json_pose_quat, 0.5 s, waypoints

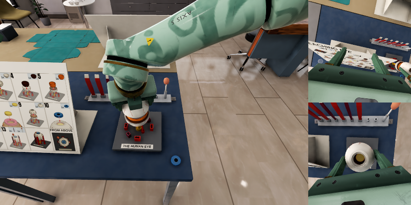R 476 70 153, 36 7 -93, 25 -97 2, 82. L 522 437 339, 42 2 -91, 0 -100 -2, 77. Base. Camera 181 3 487, 67 2 -74, 3 -100 0
{"right": {"position": [0.476, 0.070, 0.153], "rotation": [0.013, -0.974, -0.128, -0.184], "gripper": 0.082}, "left": {"position": [0.522, 0.437, 0.339], "rotation": [0.008, -0.977, 0.001, -0.213], "gripper": 0.077}, "base": [0.000, 0.000, 0.000]}

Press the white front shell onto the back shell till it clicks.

{"right": {"position": [0.474, 0.068, 0.140], "gripper": 0.072}}
